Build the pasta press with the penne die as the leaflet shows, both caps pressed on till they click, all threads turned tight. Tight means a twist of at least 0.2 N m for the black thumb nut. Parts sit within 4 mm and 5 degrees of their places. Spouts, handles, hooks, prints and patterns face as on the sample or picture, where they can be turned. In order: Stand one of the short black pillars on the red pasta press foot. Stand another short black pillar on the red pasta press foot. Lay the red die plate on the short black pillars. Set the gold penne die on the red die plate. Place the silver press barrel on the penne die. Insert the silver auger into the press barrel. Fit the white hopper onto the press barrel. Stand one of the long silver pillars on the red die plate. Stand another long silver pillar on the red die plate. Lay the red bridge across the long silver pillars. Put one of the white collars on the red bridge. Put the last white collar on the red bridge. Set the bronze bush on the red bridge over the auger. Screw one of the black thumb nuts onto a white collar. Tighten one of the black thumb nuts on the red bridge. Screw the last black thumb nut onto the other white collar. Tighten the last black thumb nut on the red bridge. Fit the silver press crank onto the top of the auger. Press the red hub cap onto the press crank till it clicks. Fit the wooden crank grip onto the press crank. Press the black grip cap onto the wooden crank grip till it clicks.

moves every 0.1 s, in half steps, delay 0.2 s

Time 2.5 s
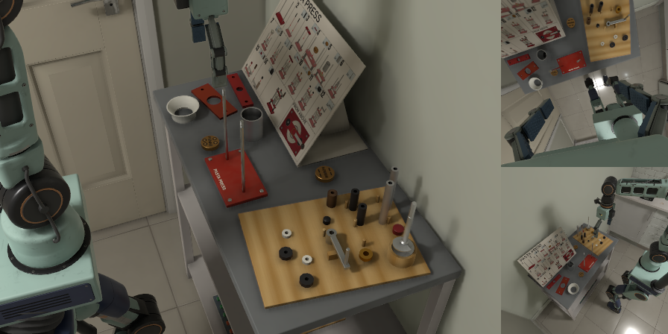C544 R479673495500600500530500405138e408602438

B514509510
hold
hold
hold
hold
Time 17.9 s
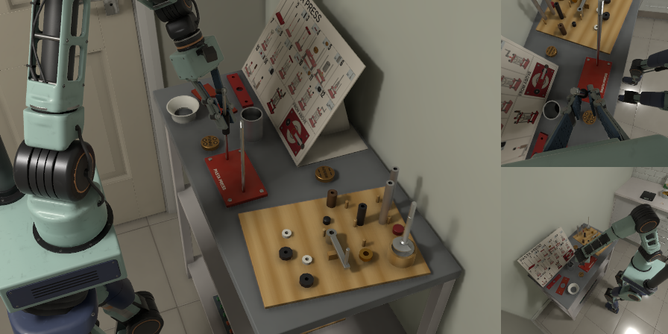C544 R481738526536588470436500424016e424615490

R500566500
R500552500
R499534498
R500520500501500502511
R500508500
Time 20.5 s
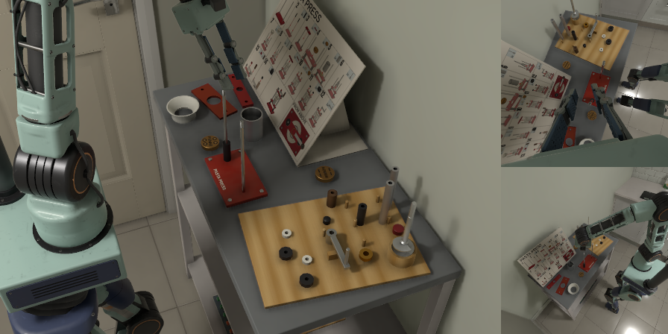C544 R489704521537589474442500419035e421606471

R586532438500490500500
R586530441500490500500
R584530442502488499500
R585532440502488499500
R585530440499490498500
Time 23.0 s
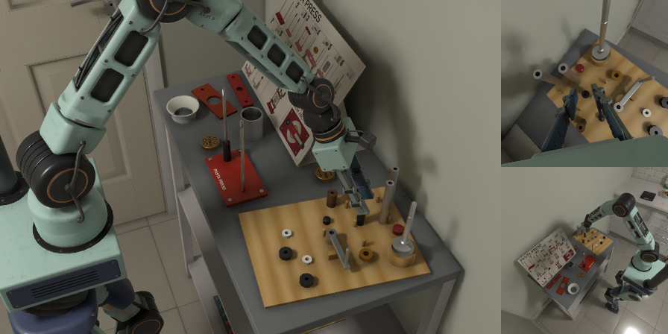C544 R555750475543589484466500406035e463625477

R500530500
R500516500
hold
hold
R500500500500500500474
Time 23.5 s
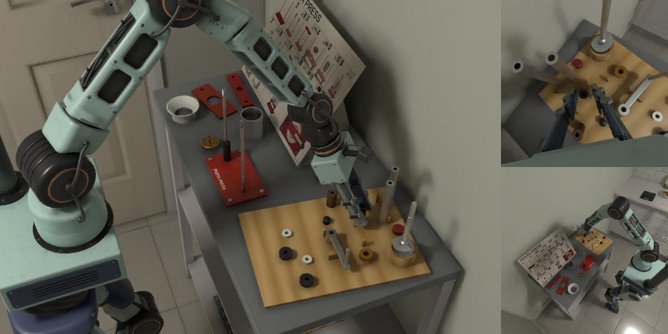C544 R555758475543589484466500406035e466630481

R500500500
hold
hold
hold
hold
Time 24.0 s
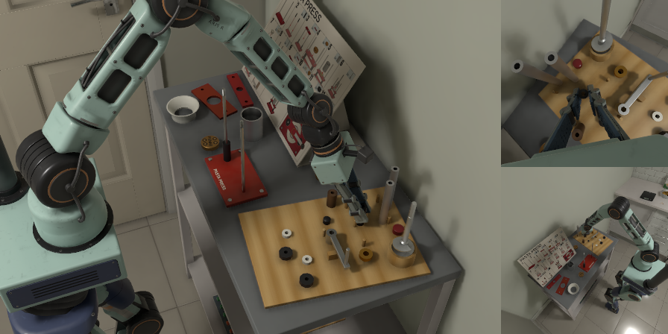C544 R555758475543589484466500406018e466630481

hold
hold
R500478500
R500454500
R497424499
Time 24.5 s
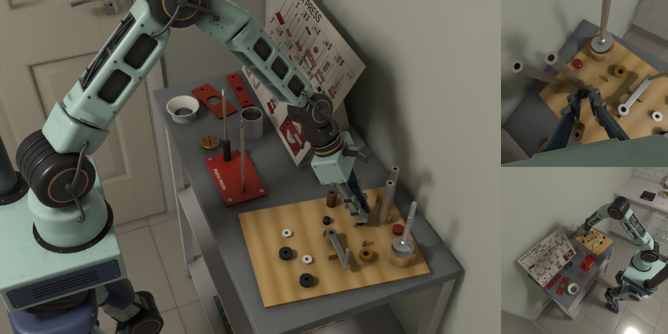C544 R555758474543589484466500406017e466630481

R498404501
R492394503
R481396508
R454412518500504500500
R428430528500506500500
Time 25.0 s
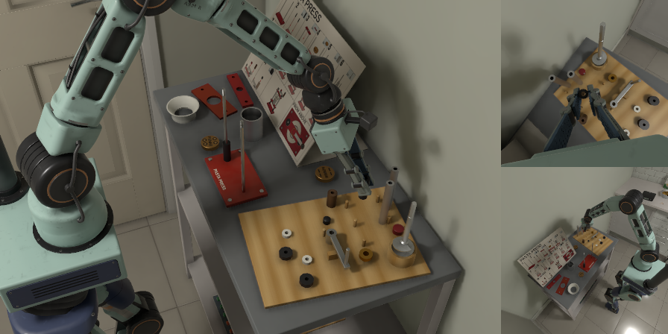C544 R553734475543589485466500406017e457619473

R411444532497508499500
R408452534498508501500
R406454535498508501500
R407454533498508501500
R404454537500508500500
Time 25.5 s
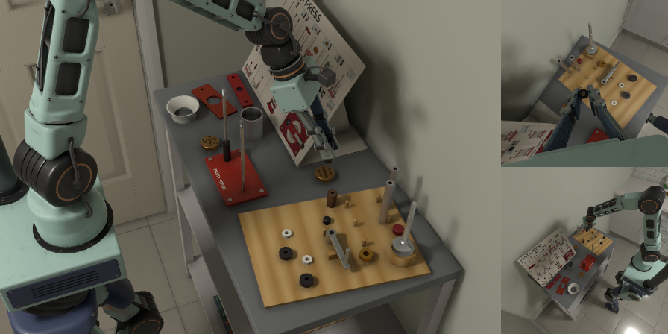C544 R533716483543589482461500408017e436608467

R404454537501510502500
R406454535499510503500
R407454537498508501500
R414462533498508501500
R423472529499508503500
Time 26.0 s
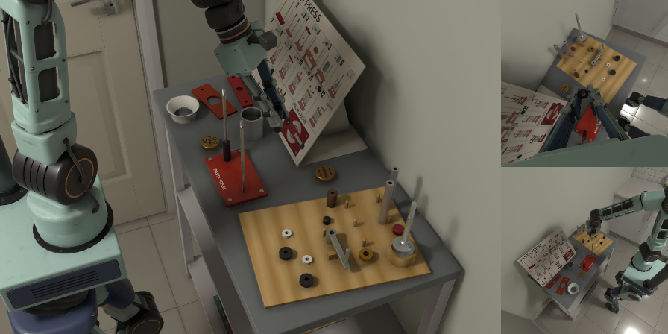C544 R507703493541589479454500411017e420603455

R443492523
R465512516
R486518507500502500500
R495512503
hold
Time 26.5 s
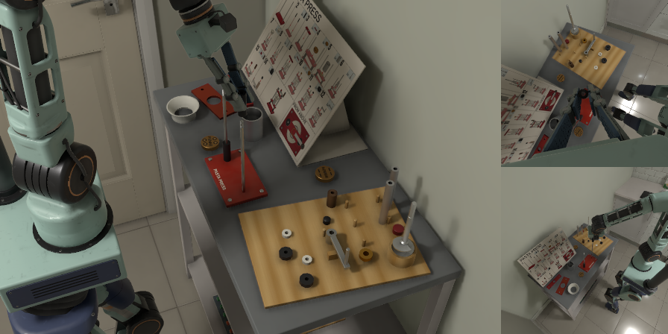C544 R491700499540589477450500413017e416602450

R500502500
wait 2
R500502500
R500508500
R500512500
R500512500
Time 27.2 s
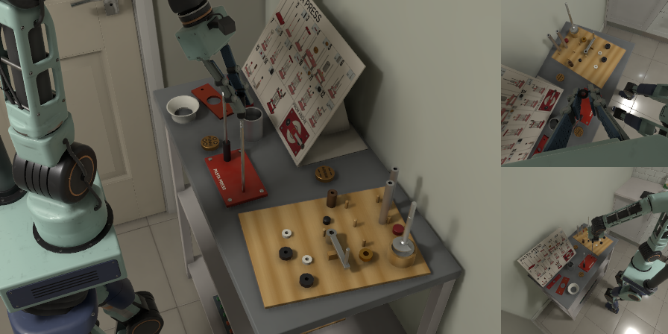C544 R491701499540589477450500414017e416602450

R500510500
R500510500
R500510500
R500512500
R500512500
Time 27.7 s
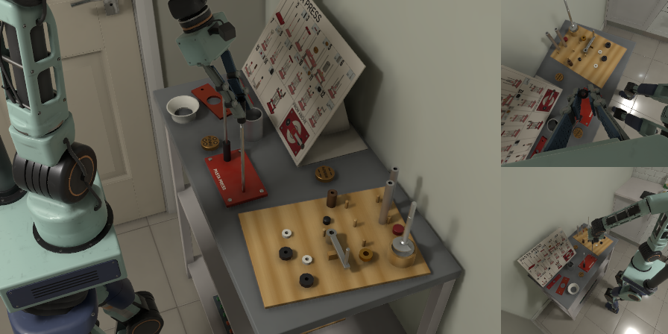C544 R491704499540589477450500414017e417602452

R500512500
R500510500
R500510500
R500512500
R500512500
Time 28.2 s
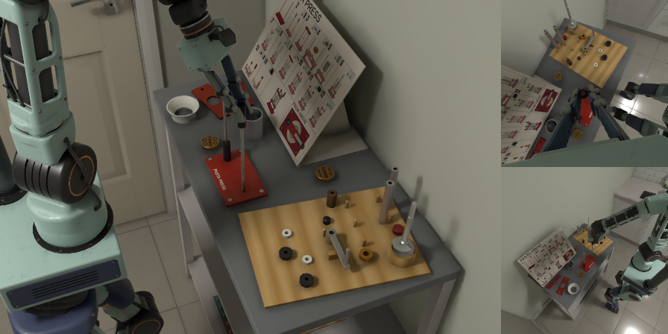C544 R491707499540589477450500414017e417603453

R500508500
R500504500
hold
hold
R500518500
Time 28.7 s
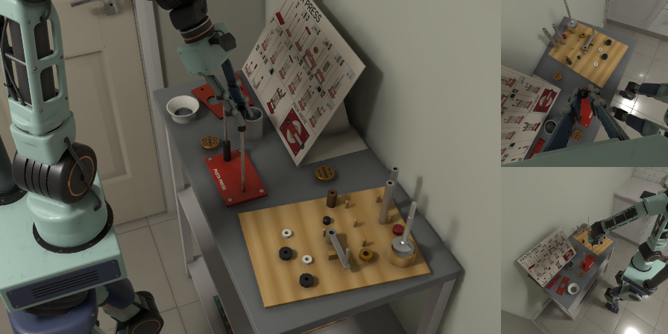C544 R491710499540589477450500414017e418603454

R500538500
R500562500
R500576500
R500584500
R500582500
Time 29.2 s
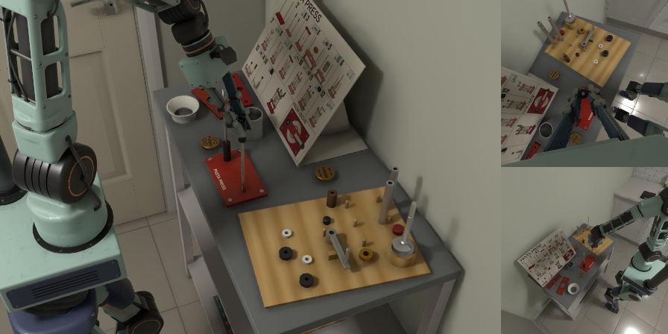C544 R491720499540589476450500414017e420603459

R500582500
R500584500501498502500
R500584500
R498578501
R498564501501500502500
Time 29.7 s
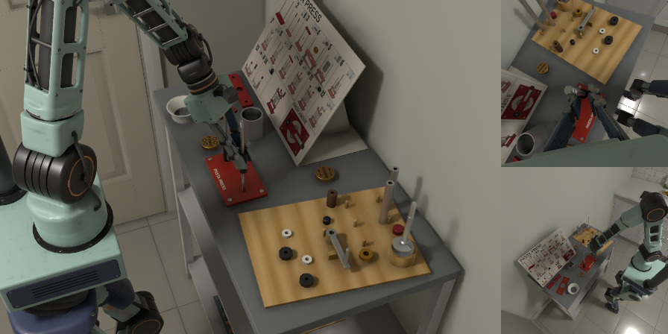C544 R491743499540589476450499413017e427609476

R499552498
R500534500
R500520500500500500510
R500508500
hold
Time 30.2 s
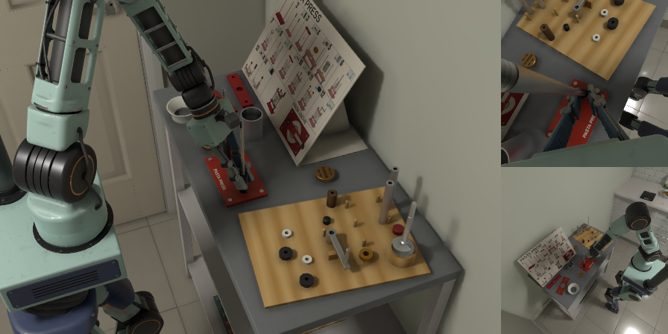C544 R491757499539589477450499413017e431617490

hold
hold
hold
R487488509
R472474516
R459452522
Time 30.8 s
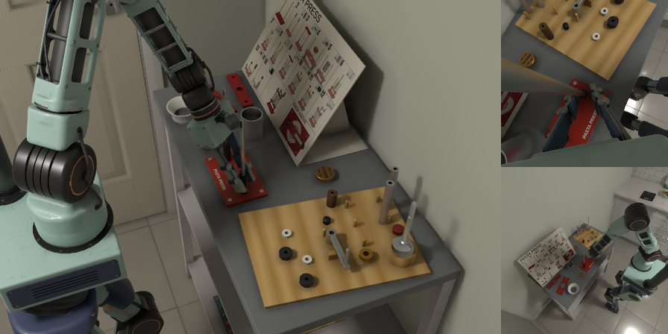C544 R491758499539589477450499414027e432617491

R454430525
R467412519
R486402507
R498398501
R501398502500502500540
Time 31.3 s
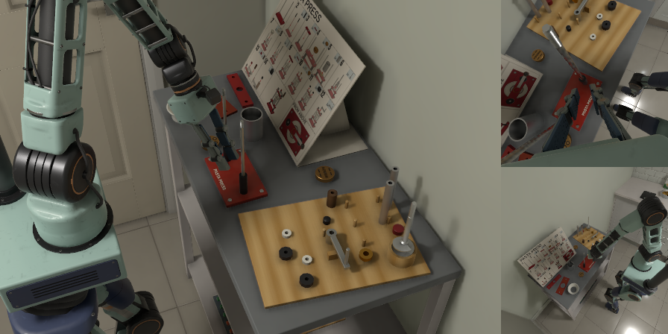C544 R482742505540589477450500413027e424609478

R500396512501502502540
R498398523501504504540
R494410542502508506533
R493426562503510508500
R491462580507512510500
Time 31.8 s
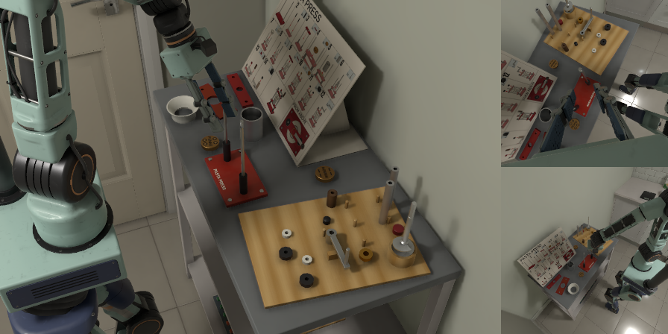C544 R481714507538590478449500414051e418603459

R489502589508514512500
R490536590508514512500
R489554589509514511500
R488562584511512509500
R488566584514512510500
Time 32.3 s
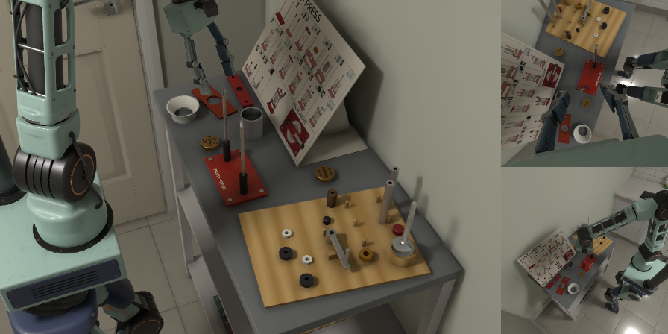C544 R478708528526594479439500420071e422607471

R488568584514512510500
R490564583511512509500
R488564584511512509500e532544560
R488564584513514508500
R490566583513514508500
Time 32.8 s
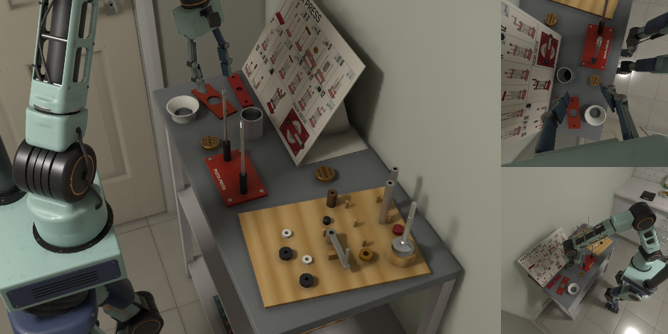C544 R475725551515598486430500428071e429617491

R488566584512512511500
R488564584512512511500
R489564581513512508500
R491564566512510507500
R494562549509508506500
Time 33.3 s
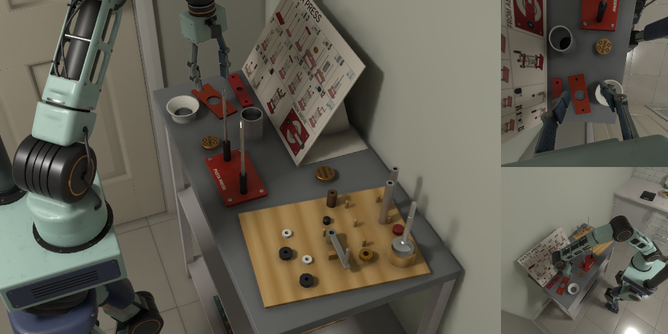C544 R472743574504600494422500438071e437632507

R500550529
R502536513
R501522504
R500512500
hold
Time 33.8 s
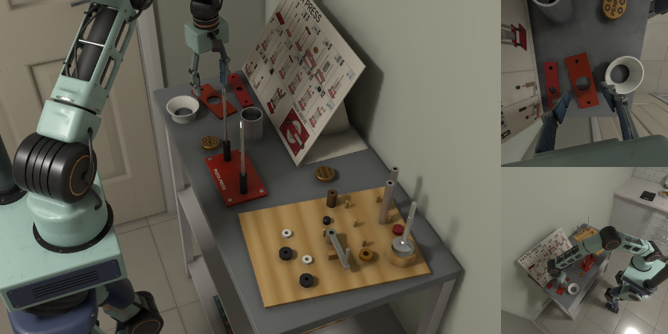C544 R470757586500600499418499442071e440644516

hold
hold
R501516502
R501530502
R500534500
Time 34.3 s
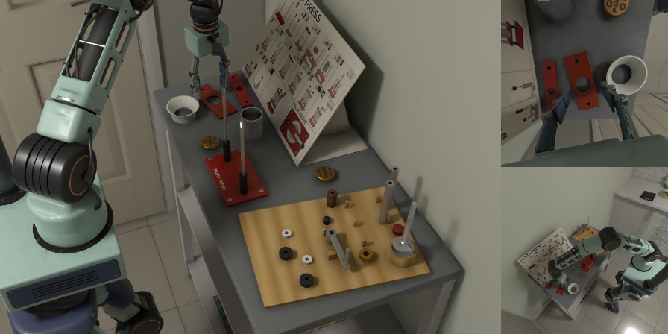C544 R470759586500600499418500442071e440644516

R500526500
R499516498
R500506500
hold
R500498500500502500472
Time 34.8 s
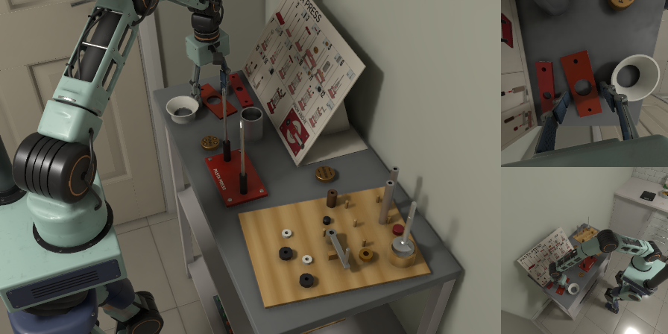C544 R470766586500600499418500442071e441648518

hold
R500500500
hold
hold
hold
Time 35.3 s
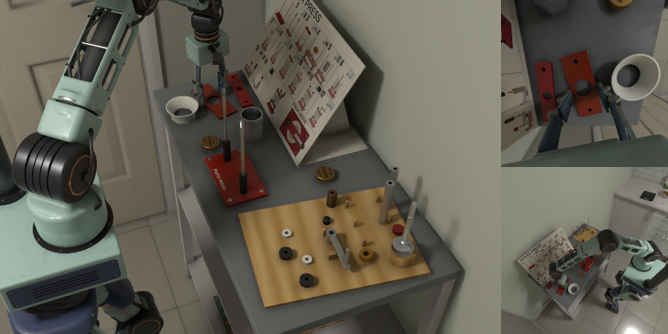C544 R470766586500600499418500443055e441648518

hold
hold
R500480500
R502456499
R503426493
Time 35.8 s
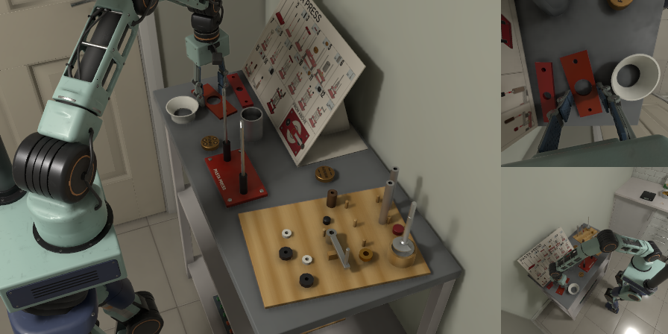C544 R470765586500600499418500443055e441648518

R505406485
R508400468500502500500
R509406451500506500500
R512410442500508500500
R514412438498506501500
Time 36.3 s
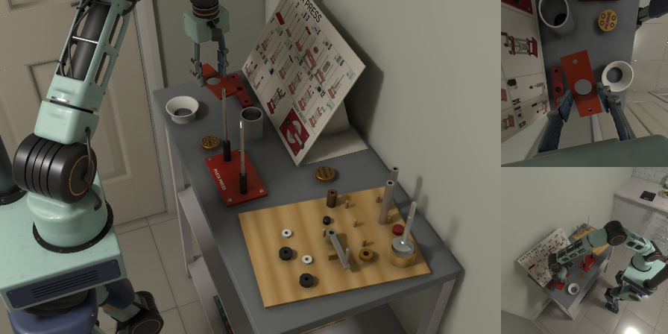C544 R471744581500600500417500444055e439636511

R514412438498506501500
R515412435498506501500
R513414436497506499500
R516416437497506499500
R518422429498508501500
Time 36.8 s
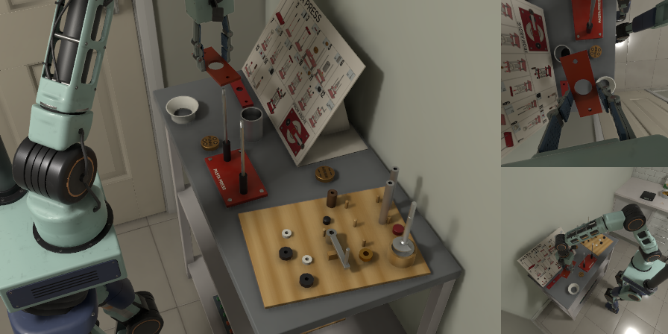C544 R475719564500600501414500449055e435619493

R519434420498508501500
R520456410498510501500
R522474402497510499500
R525486395497512499500
R524492398498512501500
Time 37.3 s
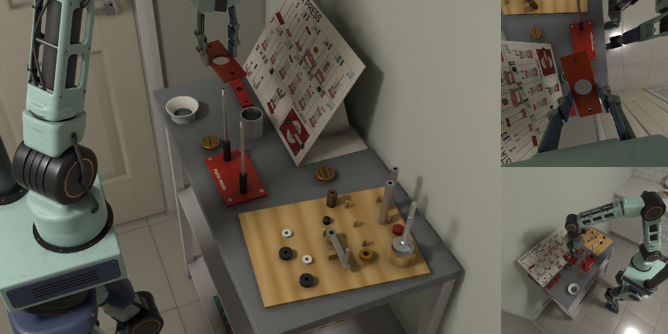C544 R480702542500600500410500456055e430609475

R522500406498510501500
R518506419497510499500
R513516446
R507522471
R503518491
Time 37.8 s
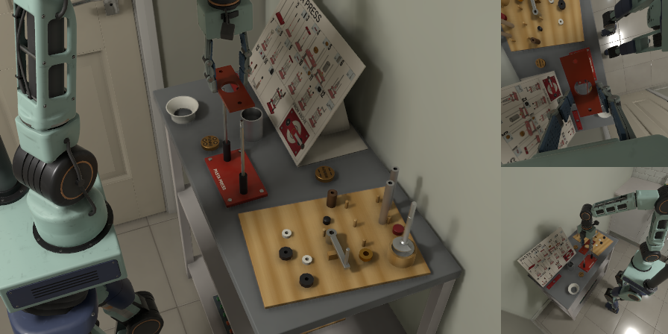C544 R485702517500600500406500466055e425604461

R501510497500500500500
R500504500
hold
hold
R500498500
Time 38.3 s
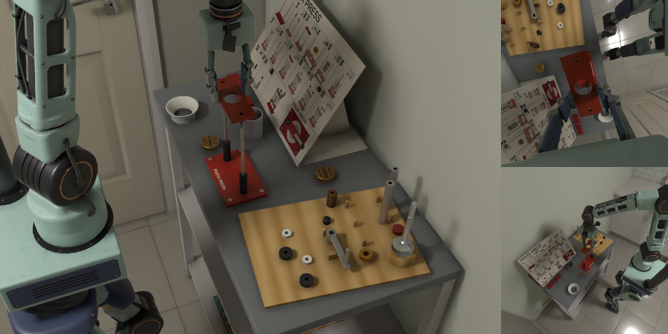C544 R486706515500600499406500466055e425604460

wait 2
R500502500
R500506500
R500510500
R498510501
R497510499
R500510500
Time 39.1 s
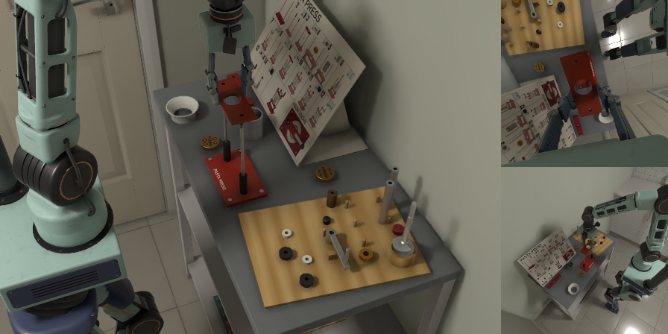C544 R486707515500600500406500466055e425604460

R500512500
R500512500
R500510500
R500510500
R500510500
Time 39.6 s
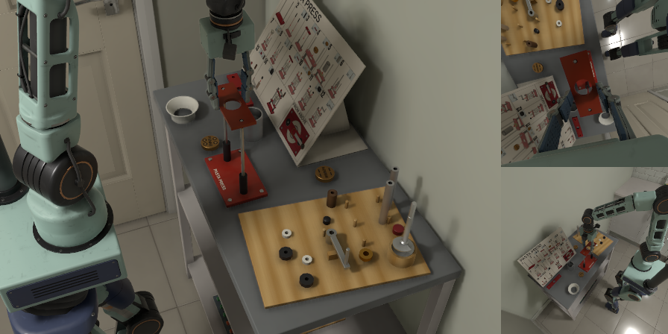C544 R486711515500600499406500466055e426605461

R500510500
R500510500
R500510500
hold
hold
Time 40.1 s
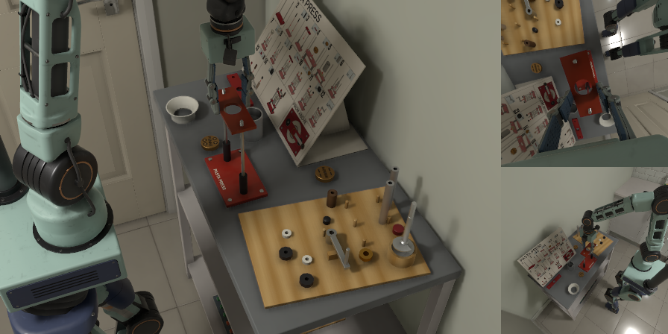C544 R486714515500600499406500466055e427605462

hold
R500518500
R500540500
R500562500
R500574500
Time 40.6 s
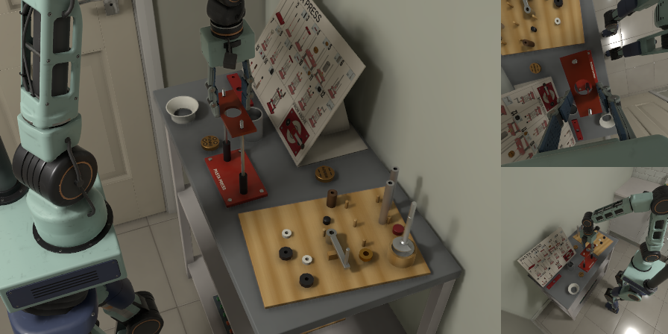C544 R486717515500600499406500466055e427605463

R499582498
R500580500
R500576500
R500568500
R499550498
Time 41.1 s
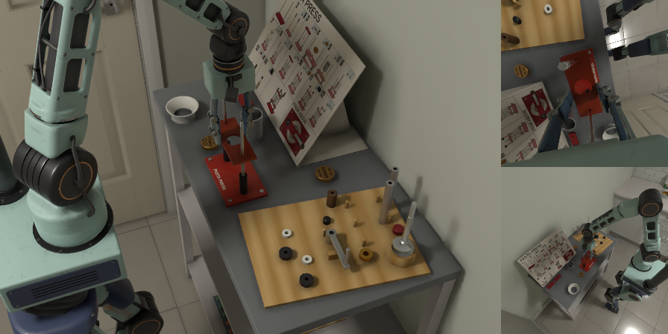C544 R486738515500600499406500466055e434609472

R499532498
R500518500
R501508497
R501502497
R501500497500500500510
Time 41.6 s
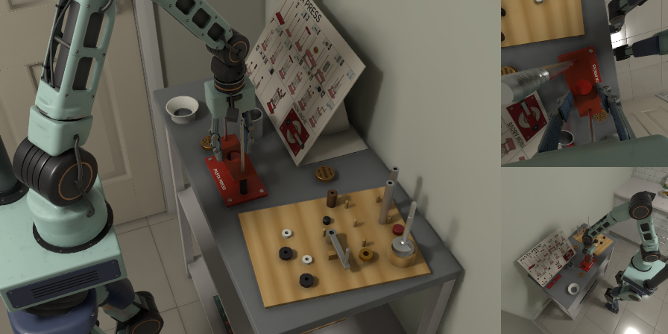C544 R486749515500600499406500466055e440613478

hold
hold
R498500501
hold
hold
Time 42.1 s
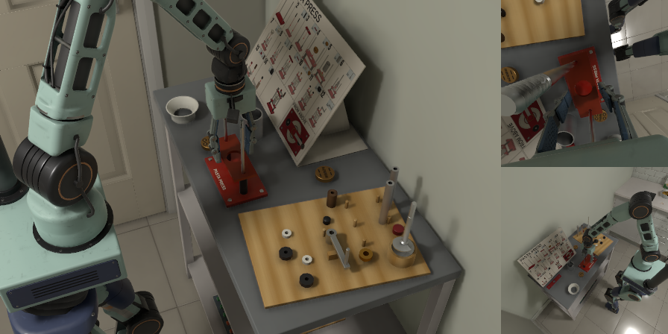C544 R486749514500600500406500466065e440613478

hold
R500482500
R499464503500500500492
R491448515500496500500
R482446531500488500500
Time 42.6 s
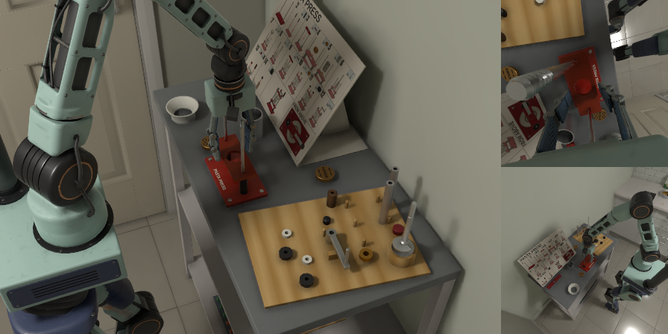C544 R486746515500600500406500466065e439613477

R477462541500478500500
R473486546500470500500
R473500549500466500500
R469502554500466500500
R468504557500466500500
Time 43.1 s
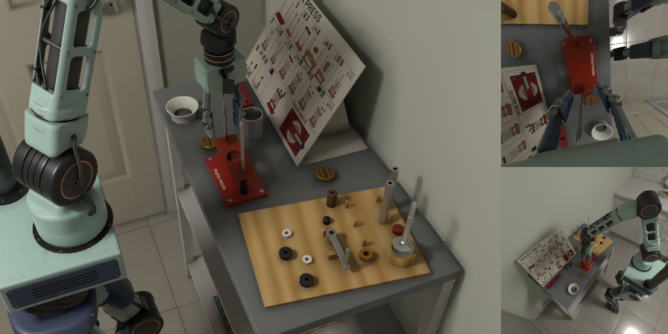C544 R480737524500600500414500449057e434610475

R466510558501468502500
R471530550501472502500
R478550539500478500500
R487564523500488500500
R494566509
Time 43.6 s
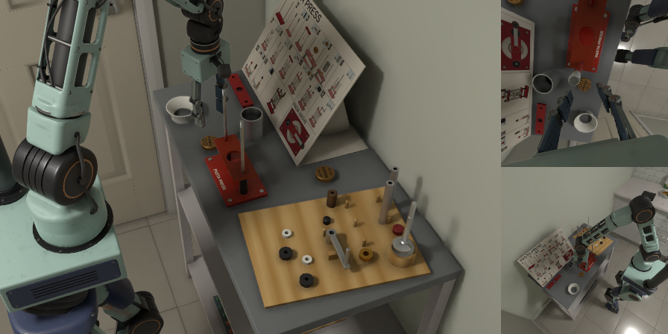C544 R472742539500600499433500426057e435613482

R500552500
R502534499
R500518500
R500510500
R500504500
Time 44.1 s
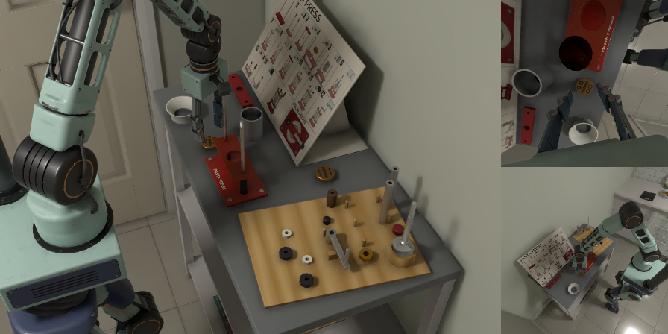C544 R471756541500600499435499424057e439620491

hold
hold
R500518500
R501534497
R502538499
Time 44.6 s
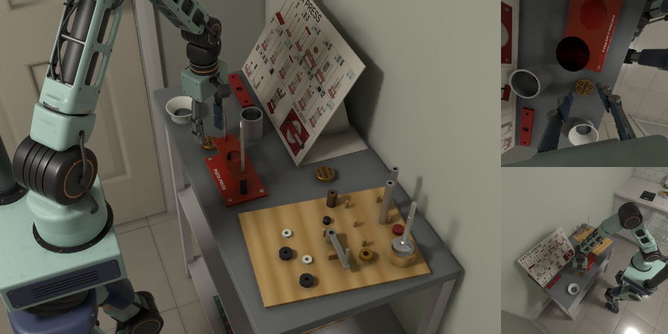C544 R471757541500600500435500424057e440620492

R500530500
R500518500
hold
hold
R500498500502500499477
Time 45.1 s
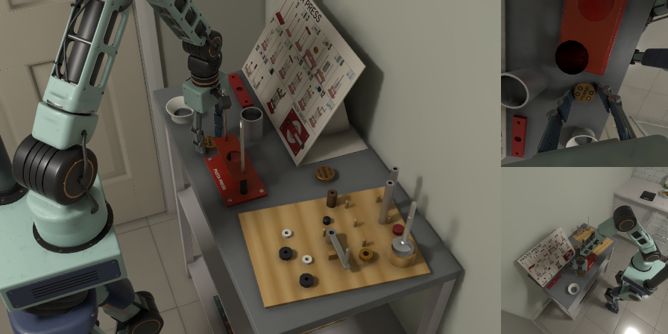C544 R471764540500600500435500424057e442624496

hold
hold
hold
hold
hold
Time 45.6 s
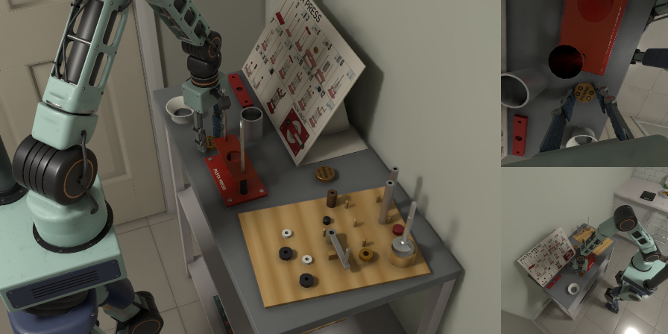C544 R471764540500600500435501424045e442624496

hold
hold
R500482500
R500460500e496482476
R500432500
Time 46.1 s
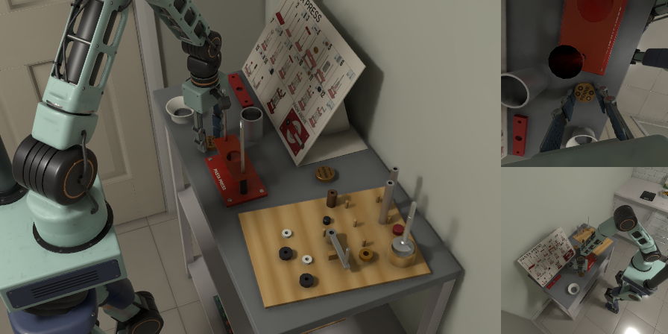C544 R471764540500600500435500424044e442624496

R502412499
R502400499
R502398496498498501500
R505398489
R509398485500496500500
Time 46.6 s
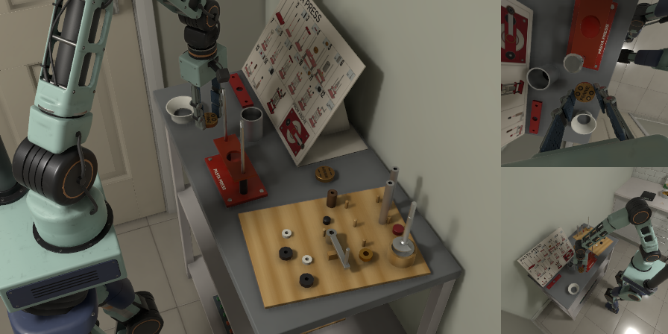C544 R471742540501600501435501424044e437615485

R511398481500496500500
R513400480
R513402477498496501500
R518406469498494501500
R529432450500492500500
